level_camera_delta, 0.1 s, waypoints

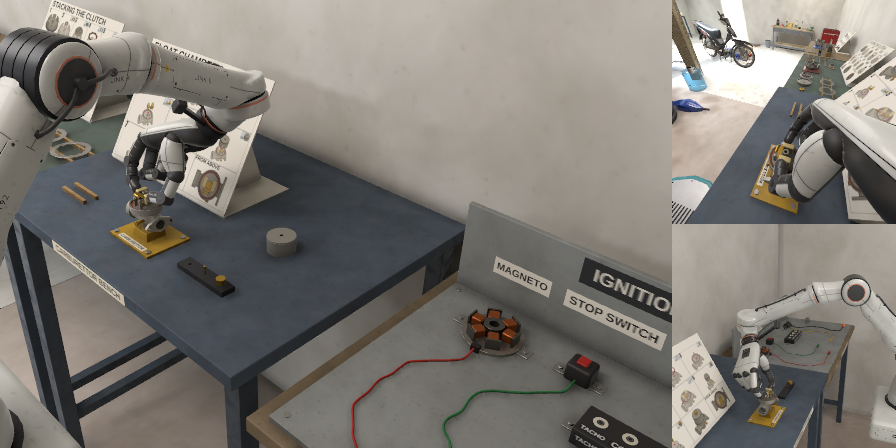R -344 628 1140, -34 88 -33, -72 -2 69, 19, tips 25 38 154, 24 94 156, 9 64 89, -15 61 79, -31 59 72. Camera 717, 2 51 86, 100 -4 0

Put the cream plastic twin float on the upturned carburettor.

R500500500500500500485t500504499i501496499m500500500r500500500l501500500
